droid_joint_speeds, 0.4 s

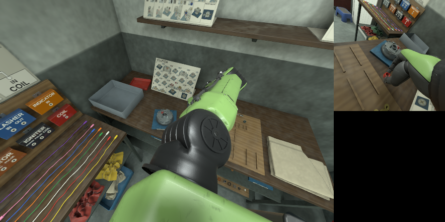R joints -62 74 49 60 51, 125 -628 106, 0 3 -100, 88 47 1, 4, tips 15 32 124, 16 59 126, 7 43 67, -10 42 60. Torso joints 874. Base. Head -66 52. Camera 80 -69 773, 25 -56 -79, -91 -41 0

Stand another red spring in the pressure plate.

[-0.05, 0.40, 0.45, -0.17, 0.00, 1.00, 0.000, 0.000, 0.000, 0.000, 0.000, 0.000, 0.000, 0.000, 0.000, 0.000, 0.000, 0.000, 0.000, 0.000, 0.000, 0.000, 0.00, 0.00]
